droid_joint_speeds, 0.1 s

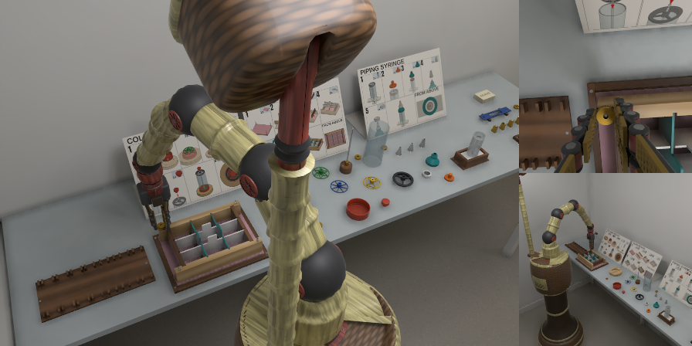R joints 6 37 35 73 0 34 -160, 663 -68 100, 0 0 -100, -45 -90 0, 23. Torso joints 423. Base. Camera -242 515 1317, 46 -55 -69, -77 -64 0

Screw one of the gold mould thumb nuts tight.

[0.00, -0.01, 0.00, 0.01, -0.01, -0.01, 2.21, 0.91, 0.000, 0.000, 0.000, 0.00]
